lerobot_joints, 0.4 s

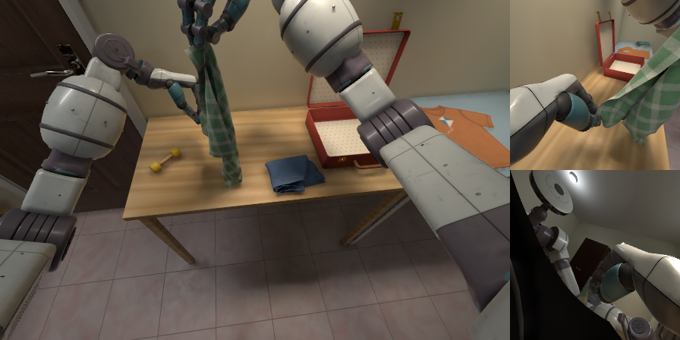R joints 92 18 -40 79 142 -97 -59, 632 44 429, -53 52 -67, -48 47 74, 0, tips 20 57 150, 28 69 154, 6 63 152. L joints 71 28 -25 89 81 -90 -5, 745 111 167, -39 -32 -86, -65 76 1, 0, tips 20 -50 154, 30 -64 155, 6 -56 152. Torso joints 435. Base. Head -6 54. Camera 210 -8 599, 59 -6 -81, -10 -99 0
{"right_j1.pos": 92.1, "right_j2.pos": 18.0, "right_j3.pos": -40.3, "right_j4.pos": 79.4, "right_j5.pos": 141.7, "right_j6.pos": -97.4, "right_j7.pos": -59.1, "right_grip.pos": 0, "right_thumb_x.pos": 19.8, "right_thumb_y.pos": 56.7, "right_thumb_z.pos": 149.9, "right_index_x.pos": 28.2, "right_index_y.pos": 68.8, "right_index_z.pos": 153.9, "right_middle_x.pos": 6.4, "right_middle_y.pos": 62.8, "right_middle_z.pos": 151.5, "left_j1.pos": 71.1, "left_j2.pos": 28.4, "left_j3.pos": -25.3, "left_j4.pos": 88.7, "left_j5.pos": 81.1, "left_j6.pos": -89.8, "left_j7.pos": -4.7, "left_grip.pos": 0, "left_thumb_x.pos": 20.4, "left_thumb_y.pos": -50.1, "left_thumb_z.pos": 153.8, "left_index_x.pos": 29.9, "left_index_y.pos": -64.0, "left_index_z.pos": 155.3, "left_middle_x.pos": 6.1, "left_middle_y.pos": -55.9, "left_middle_z.pos": 152.1, "t1.pos": 434.6, "forward.pos": 0.0, "left.pos": 0.0, "turn_left.pos": 0.0, "pan.pos": -6.0, "tilt.pos": 54.0}

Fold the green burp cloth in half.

{"right_j1.pos": 91.6, "right_j2.pos": 18.9, "right_j3.pos": -39.9, "right_j4.pos": 80.6, "right_j5.pos": 141.3, "right_j6.pos": -96.1, "right_j7.pos": -58.7, "right_grip.pos": 0, "right_thumb_x.pos": 25.8, "right_thumb_y.pos": 80.9, "right_thumb_z.pos": 137.8, "right_index_x.pos": 28.9, "right_index_y.pos": 47.9, "right_index_z.pos": 144.5, "right_middle_x.pos": 6.6, "right_middle_y.pos": 58.0, "right_middle_z.pos": 148.9, "left_j1.pos": 70.9, "left_j2.pos": 29.0, "left_j3.pos": -24.8, "left_j4.pos": 89.9, "left_j5.pos": 81.0, "left_j6.pos": -89.4, "left_j7.pos": -4.4, "left_grip.pos": 0, "left_thumb_x.pos": 25.8, "left_thumb_y.pos": -87.2, "left_thumb_z.pos": 136.3, "left_index_x.pos": 28.3, "left_index_y.pos": -37.3, "left_index_z.pos": 142.5, "left_middle_x.pos": 6.8, "left_middle_y.pos": -49.2, "left_middle_z.pos": 148.6, "t1.pos": 434.6, "forward.pos": 0.1, "left.pos": 0.1, "turn_left.pos": 0.0, "pan.pos": -6.0, "tilt.pos": 54.0}
